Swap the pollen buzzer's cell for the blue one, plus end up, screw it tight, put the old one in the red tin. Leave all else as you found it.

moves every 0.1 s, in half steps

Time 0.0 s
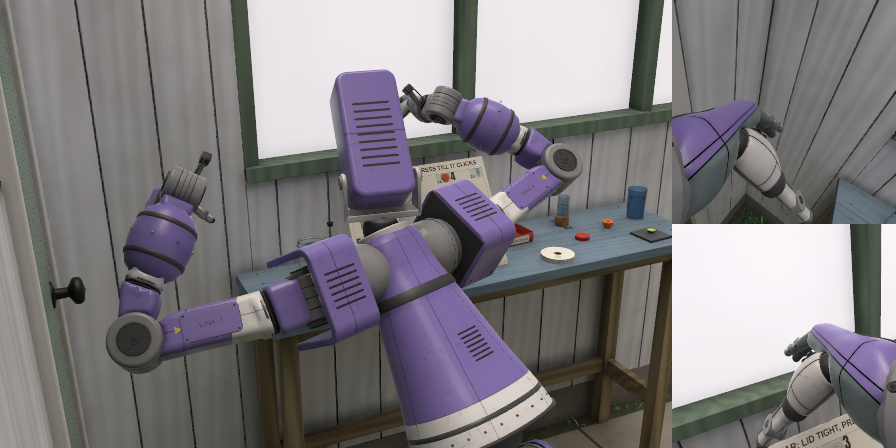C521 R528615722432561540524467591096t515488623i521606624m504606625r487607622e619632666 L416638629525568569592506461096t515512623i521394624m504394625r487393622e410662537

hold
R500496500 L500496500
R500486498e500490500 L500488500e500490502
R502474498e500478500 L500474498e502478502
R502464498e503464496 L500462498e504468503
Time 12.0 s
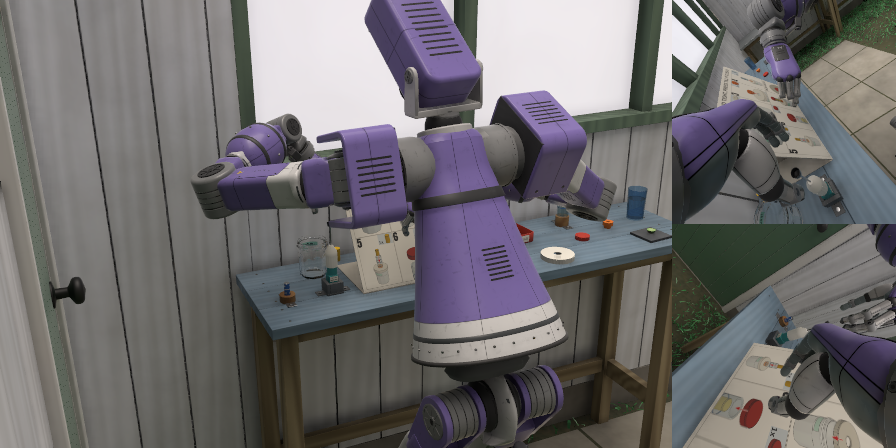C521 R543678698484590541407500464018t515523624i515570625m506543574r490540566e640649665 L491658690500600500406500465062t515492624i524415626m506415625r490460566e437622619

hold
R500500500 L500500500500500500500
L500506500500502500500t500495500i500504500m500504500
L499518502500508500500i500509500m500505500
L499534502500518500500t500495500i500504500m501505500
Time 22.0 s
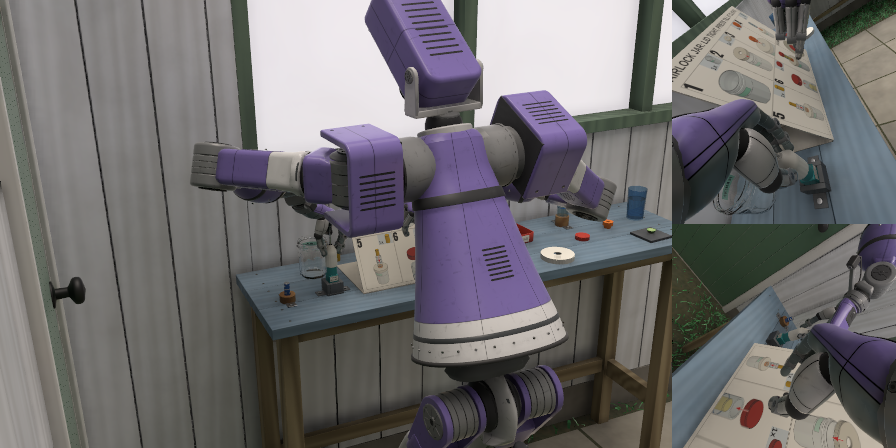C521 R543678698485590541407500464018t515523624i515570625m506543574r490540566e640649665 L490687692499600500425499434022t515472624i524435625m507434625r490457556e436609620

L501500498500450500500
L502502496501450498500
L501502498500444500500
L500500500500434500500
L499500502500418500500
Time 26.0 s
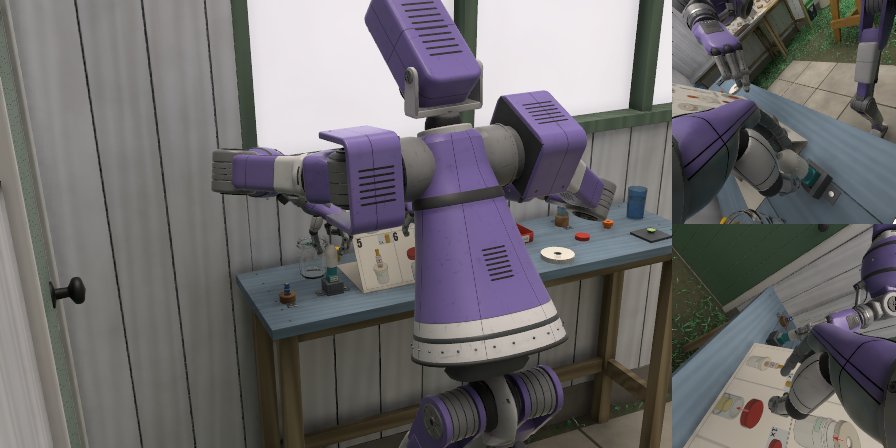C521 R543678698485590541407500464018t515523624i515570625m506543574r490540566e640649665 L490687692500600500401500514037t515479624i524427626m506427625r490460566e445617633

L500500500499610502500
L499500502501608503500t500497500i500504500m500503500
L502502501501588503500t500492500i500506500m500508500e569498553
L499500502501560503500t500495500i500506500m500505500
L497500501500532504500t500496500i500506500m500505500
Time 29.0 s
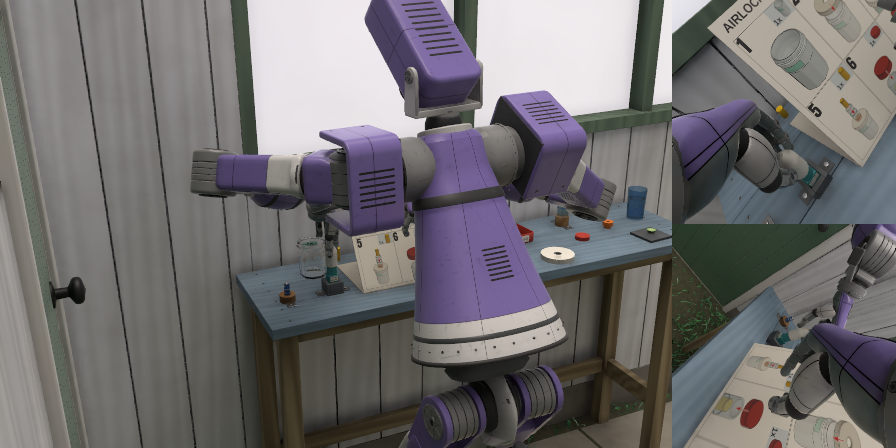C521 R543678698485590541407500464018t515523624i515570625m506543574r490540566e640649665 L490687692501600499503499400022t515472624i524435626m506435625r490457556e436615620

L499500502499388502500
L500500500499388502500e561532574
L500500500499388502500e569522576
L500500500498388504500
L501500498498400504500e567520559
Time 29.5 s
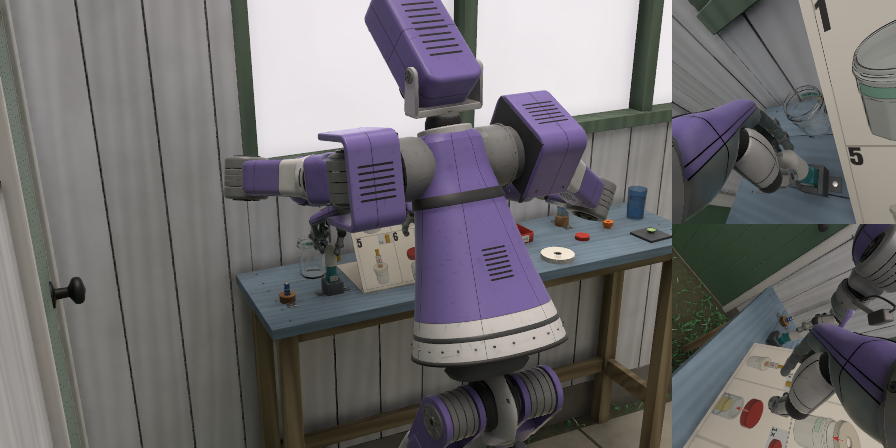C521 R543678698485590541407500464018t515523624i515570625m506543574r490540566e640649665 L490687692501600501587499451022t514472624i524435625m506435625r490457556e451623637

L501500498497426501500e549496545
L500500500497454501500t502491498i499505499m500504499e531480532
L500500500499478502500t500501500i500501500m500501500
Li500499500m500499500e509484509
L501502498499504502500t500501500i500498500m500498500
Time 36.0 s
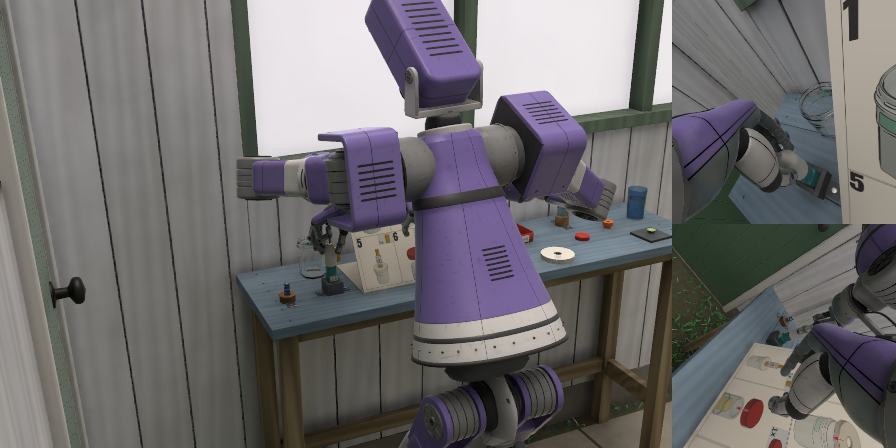C521 R543678698485590541407500464018t515523624i515570625m506543574r490540566e640649665 L490686692501600500597499474022t515471624i524435625m506434625r490458556e456623642

L500500500499472502500t500497500i500501500m500501500r500499500e520480522
Lt500501500i500499500m500499500r500501500
L500500500500502500500t500501500i500498500m500498500r500501500e502484505
L500500500500512500500t500501500i500498500m500498500e496480500
L500500500500532500500t500502500i500497500m500497500
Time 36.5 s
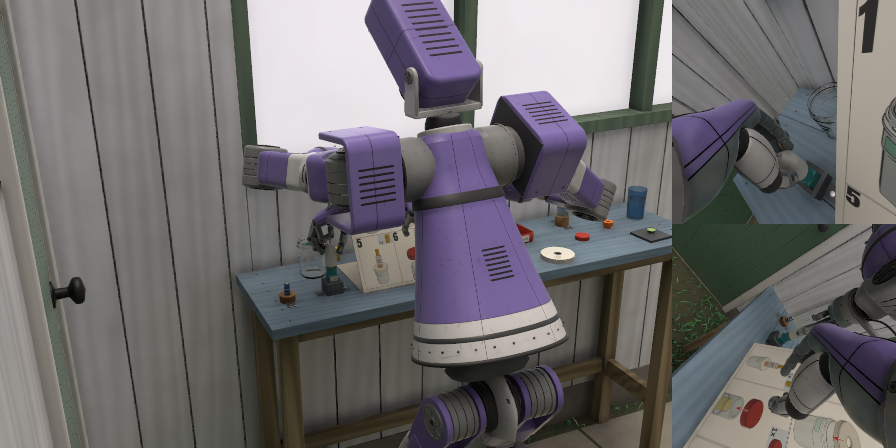C521 R543678698485590541407500464018t515523624i515570625m506543574r490540566e640649665 L490686692500600500599500483026t514474624i525433625m506432625r490458556e458618645

L500500500500556500500t500506500i500494500m500495500r500501502
L498502499500582500500t501505500i499495500m500497500r500501505
L498500499500604500500m500498500r500501507
L500500500500612500500r500501506
L501500498498614499500r500500505e437468430
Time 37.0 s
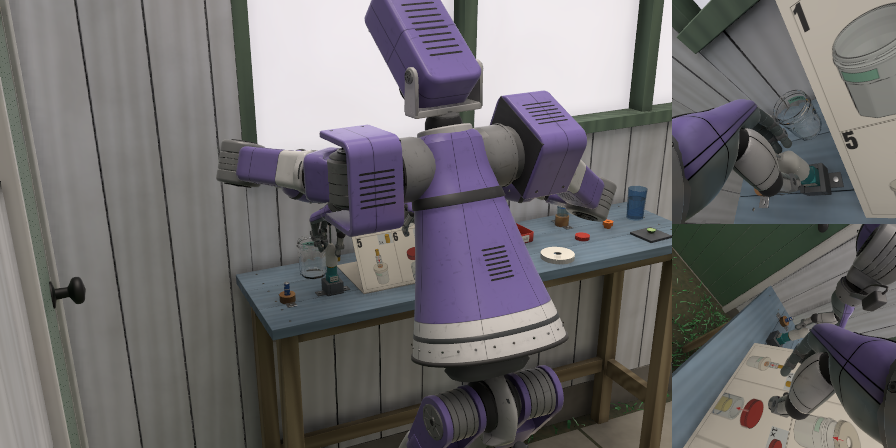C521 R543678698485590541407500464018t515523624i515570625m506543574r490540566e640649665 L490687692500600500560500420037t515479625i524428625m506428625r490460563e445613634

L501500498499612497500r500500503
L500498500501610498500e458462441
L498498499501606498500
L498498499499594497500
L499498502499576497500e505454503
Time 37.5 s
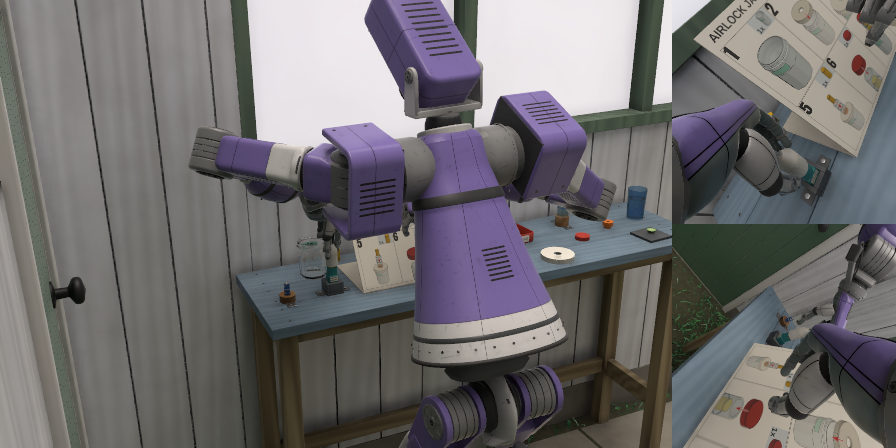C521 R543678698485590541407500464018t515523624i515570625m506543574r490540566e640649665 L490687691499600499468498405037t515479625i524428625m506427625r490460566e437602622

L500498504502562496500e512460513
L500498504501546498500e512476515
L498498504502538501500
L499498502500540500500
L498502499498548499500
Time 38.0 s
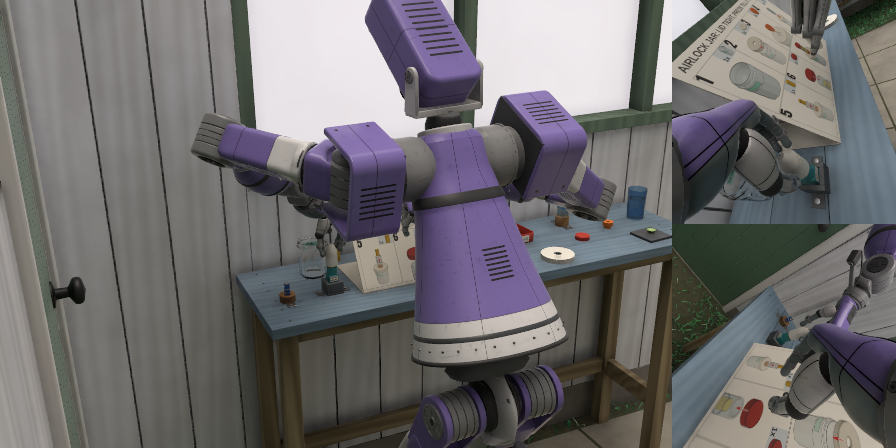C521 R543678698485590541407500464018t515523624i515570625m506543574r490540566e640649665 L490686692499600500430499428037t515479625i524428625m506427625r490460566e438599624

L500500500501562498500
L500500500501578498500
L500500500500594500500e527550539
L503500499500606500500
L502500501500610500500e563524575
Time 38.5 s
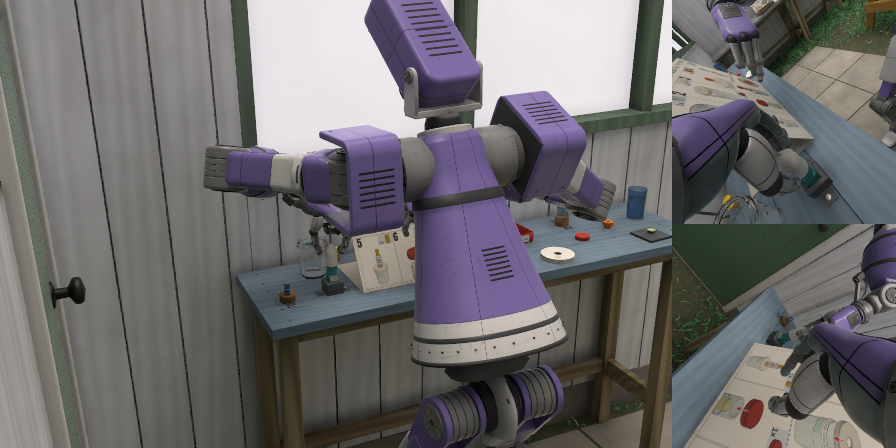C521 R543679698485590541407500464018t515523624i515570625m506543574r490540566e640649665 L490686692500600500400500494037t515479625i524428625m506427625r490460566e442615629

L502502501500612500500
L502500501500612500500e584506578
L500502500499608502500t500496500i500504500m500503500
L499500502500584504500t500494500i500505500m500508500
L499500502500558504500i500505500m500505500
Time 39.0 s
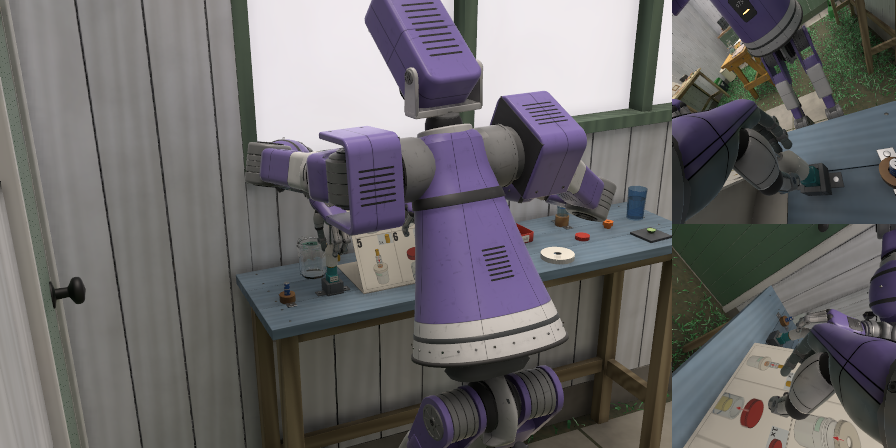C521 R543678698485590541407500464018t515523624i515570625m506543574r490540566e640649665 L490686692502600500437501577031t515476625i524431625m506431625r490460566e461618647

L497500501501528503500t500495500i500505500m500505500
Lt500495500i500505500m500504500
Lt500496499i500502499m500502499
Lt500490497i499503498m500504498r500500498
Lt501485495i499506498m500506497r500500497
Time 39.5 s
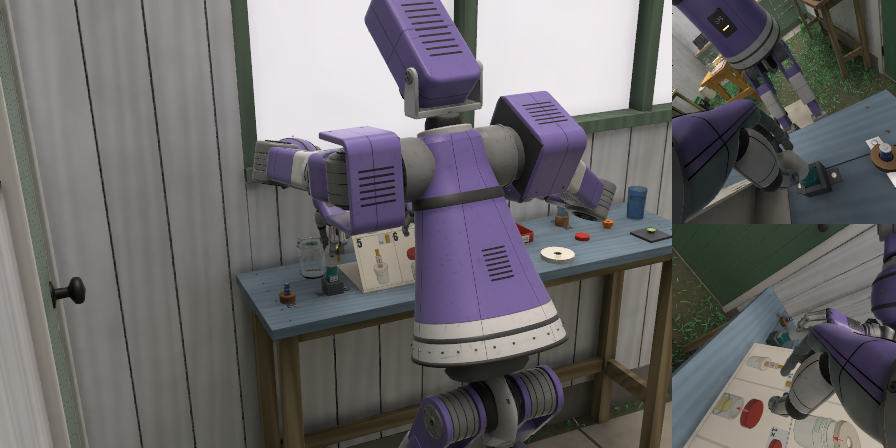C521 R543678698485590541407500464018t515523624i515570625m506543574r490540566e640649665 L490686692501600500447500585024t515473624i524434625m506434625r490460565e464617649

Lt501485496
L500500500499492502500i499508498m499507497r500500497
L500500500499474502500r500500497e484494487
L500500500500448500500i499507498m500507498
L498500499502420501500r500500497
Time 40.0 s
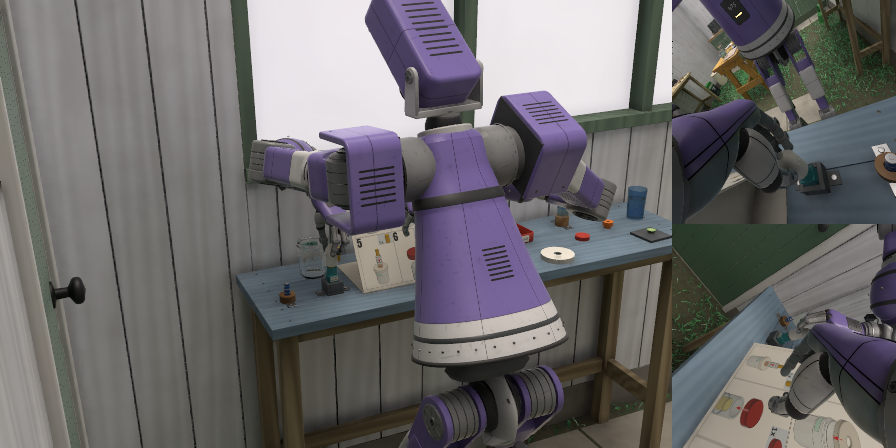C521 R543678698485590541407500464018t515523624i515570625m506543574r490540566e640649665 L490687692500600500432500573022t515472624i524435625m506435624r490460560e460617646

L498500499500402500500e423494436
L498500499501396498500
L498500499501394498500r500499498e426482424
L498500499501396498500
L498500499500396500500
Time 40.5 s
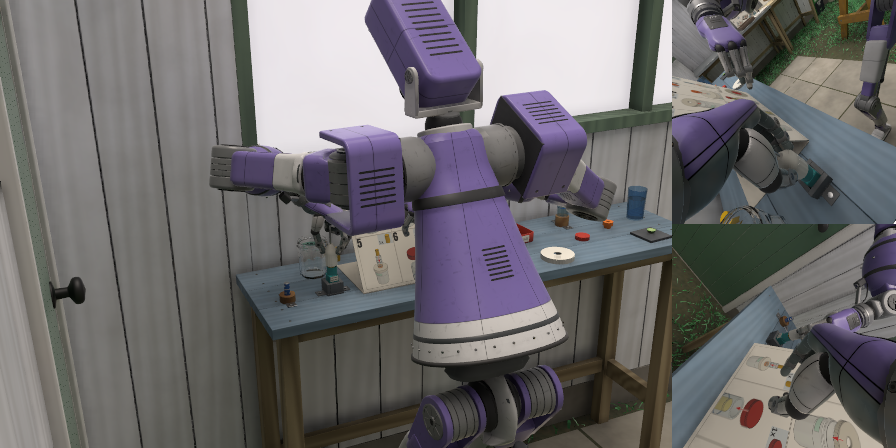C521 R543678698485590541407500464018t515523624i515570625m506543574r490540566e640649665 L490686692499600500401499489022t515472624i524435625m507434625r490459557e442614629

L500500500500406500500t503487497r500499499e464458452
L500500500503420499500
L498500499503434499500
L498500499500448500500
L500500500500458500500e504466502
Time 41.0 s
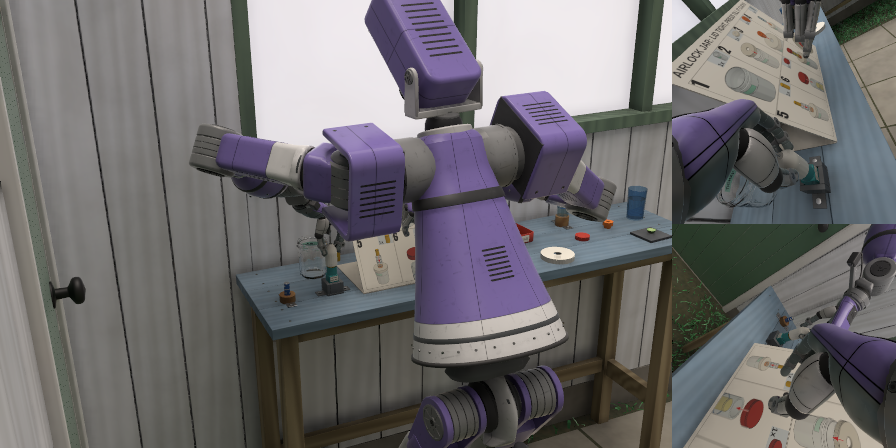C521 R543678698485590541407500464018t515523624i515570625m506543574r490540566e640649665 L490686692500600500430500429023t516472624i524435625m507435625r490458556e437601623

L501500498500466500500e498496495
L501500498500468500500
L501502498498460499500e488534483
L500502500498444499500
L498502499500424500500
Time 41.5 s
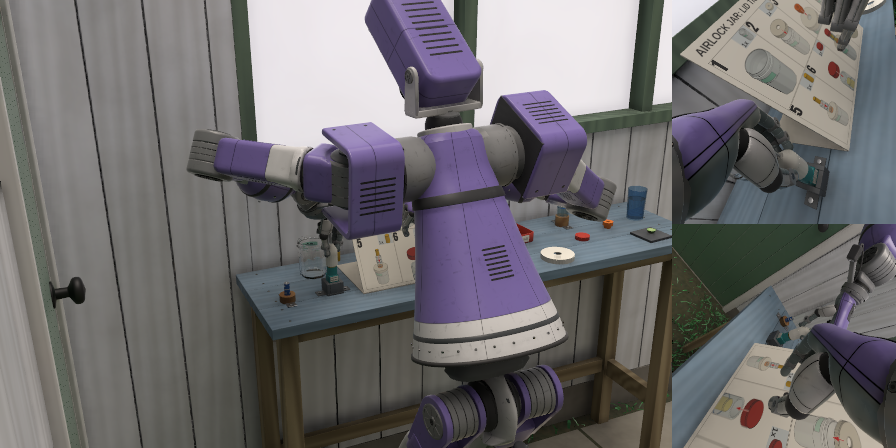C521 R543679698485590541407500464018t515523624i515570625m506543574r490540566e640649665 L490686692500600499460499408023t516472624i524435625m507435625r490458556e435606620

L499500502502406501500
L499500502502398501500
L499500502501396503500e536542552
L500500500499396502500
L500500500499394502500e559530570
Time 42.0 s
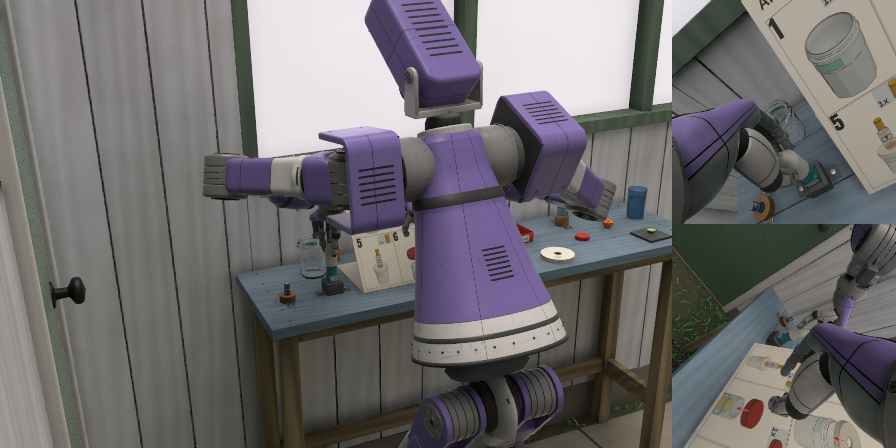C521 R543679698485590541407500464018t515523624i515570625m506543574r490540566e640649665 L490686692501600500547500412023t516473624i524435625m507435625r490458556e441618628

L500500500499394502500e565518571
L500500500499394502500
L503500499497406501500e563508557
L503502499497428501500e550484548
L501496498498452504500e535472533
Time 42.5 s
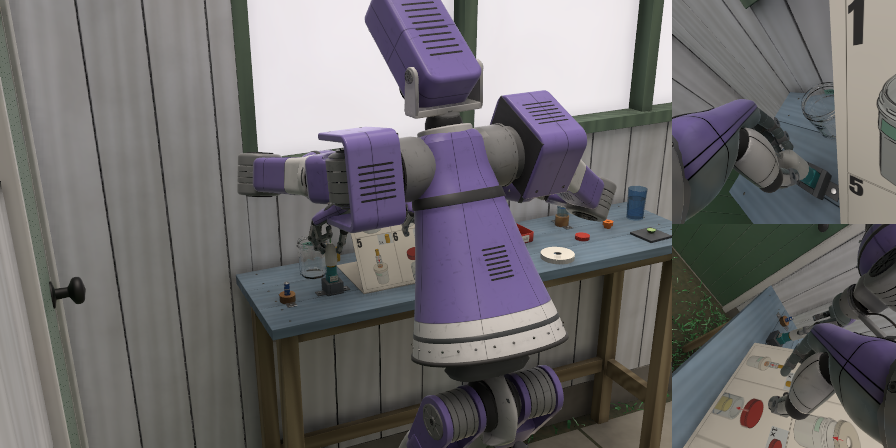C521 R543678698485590541407500464018t515523624i515570625m506543574r490540566e640649665 L490686692501600501597499478023t516473624i524435625m507435625r490458556e456621643

L501490498e518474518
L500484500e504474509
L500486500498500499500t500486496i499506499r499499499e500476504
L500486500e499480502
L500490500
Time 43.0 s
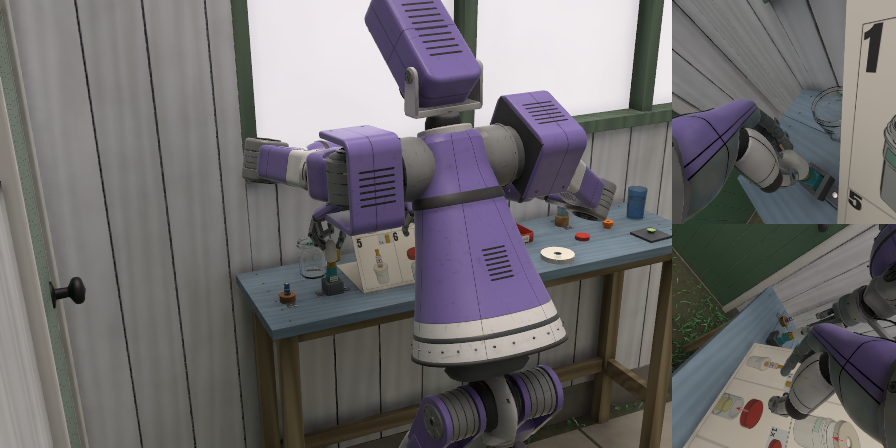C521 R543678698485590541407500464018t515523624i515570625m506543574r490540566e640649665 L490683692500600500599500487023t516472624i524435625m507435625r489457555e458615645

hold
hold
hold
L500484500500506500500
L495466502500516500500
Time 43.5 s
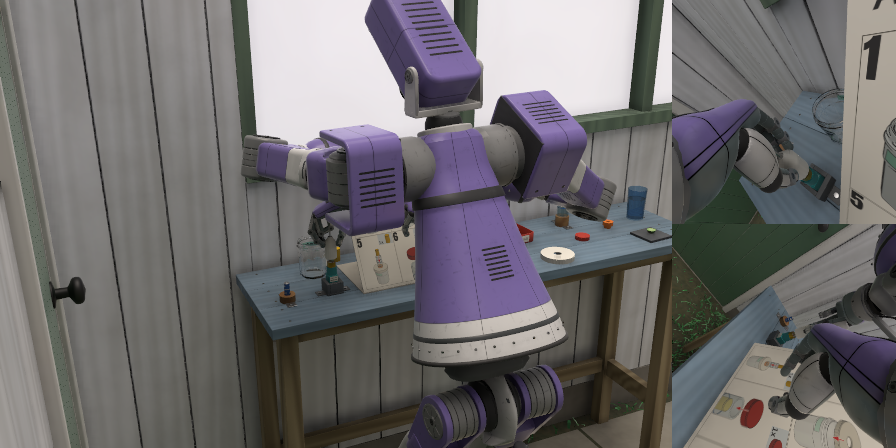C521 R543678698485590541407500464018t515523624i515570625m506543574r490540566e640649665 L490680692500600500599500484023t516472624i524435625m507435625r489457555e458614645

L475464505500526500500
L451472509500532500500
L431488512500536500500
L425504516500538500500e446482448
L435524514500540500500e454494450
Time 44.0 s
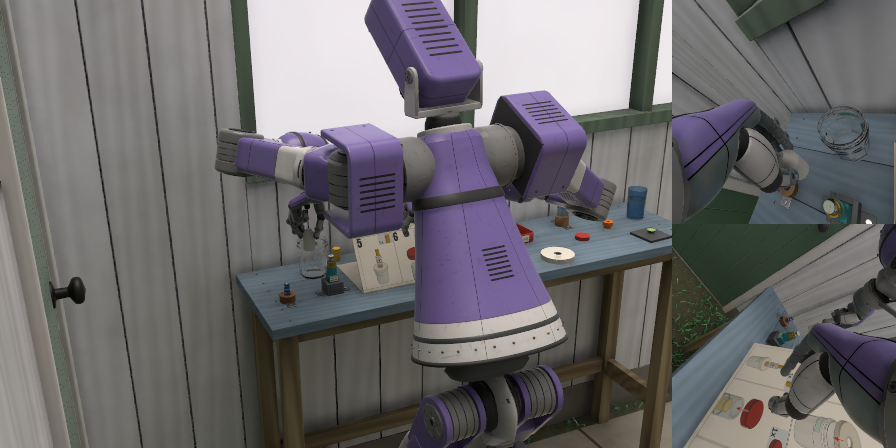C521 R543679698485590541407500464018t515523624i515570625m506543574r490540566e640649665 L475677695500600500589500454023t516472624i524435625m507435625r489457555e446607635

L453540509500538500500e465508458
L472560506501538498500e476522468
L485580503501538498500e483532476
L495584502502536501500e490536484
L500578500502534501500e495536488
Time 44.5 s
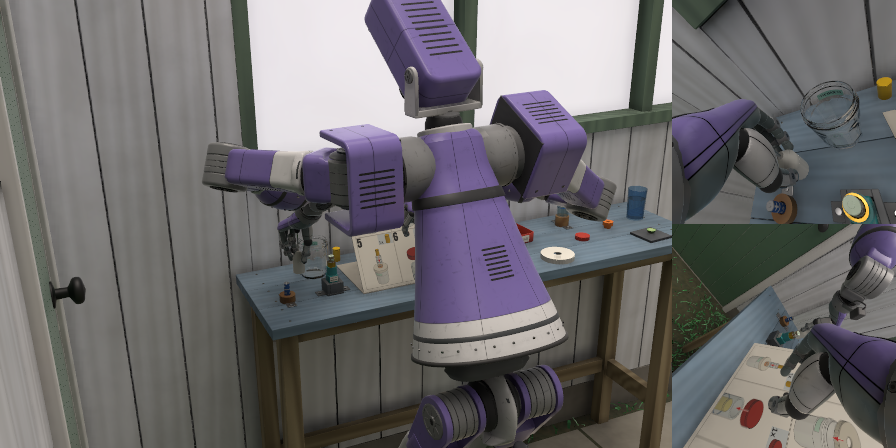C521 R543679698485590541407500464018t515523624i515570625m506543574r490540566e640649665 L469695696499600499568500427023t516472624i524435625m507435625r489457555e441613628

L501562498501524498500e497530492
L501546498501516498500e500522496
L500532500
L501526498t501490497i499505498m500505498
L503516499500500500500t500497499i500502499m500502499
